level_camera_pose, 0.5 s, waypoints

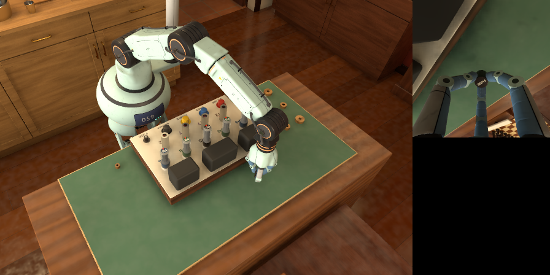R 206 936 628, 1 100 0, 73 0 -68, 18, tips 0 -16 146, 15 9 145, -15 9 145. Base. Camera 999, 2 77 64, 100 -3 0
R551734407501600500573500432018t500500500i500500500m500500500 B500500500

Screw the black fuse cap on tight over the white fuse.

R539709412500600500597500474004t500519489i478486485m522485485
